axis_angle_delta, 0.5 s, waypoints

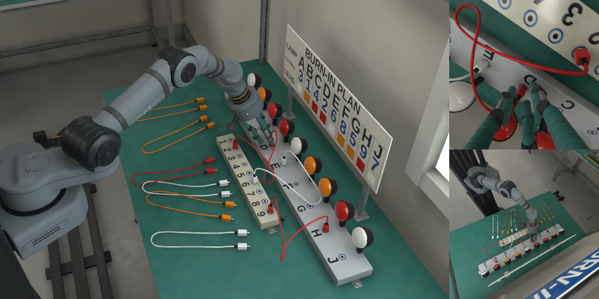R 784 -96 864, 35 -26 -90, -69 58 -43, 30. Base. Camera -146 -888 1945, 50 54 -68, 72 -69 -2

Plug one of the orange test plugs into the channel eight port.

position: -3.3 6.0 8.5; rotation: 0.77 -0.29 -0.57 24.4
